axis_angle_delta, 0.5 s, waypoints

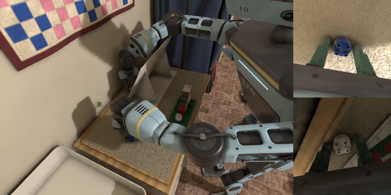R 604 -368 31, 0 0 -100, -97 -25 0, 46. L 614 -7 31, -1 -1 -100, -93 36 0, 46. Base. Camera 531 410 668, -2 -72 -69, -99 9 -7

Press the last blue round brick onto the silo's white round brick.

right position: 0.0 0.0 -0.1; gripper: 0.0
left position: 0.0 0.0 0.0; rotation: 0.01 -0.01 1.00 0.3; gripper: 0.0
base: 0.0 0.0 0.0
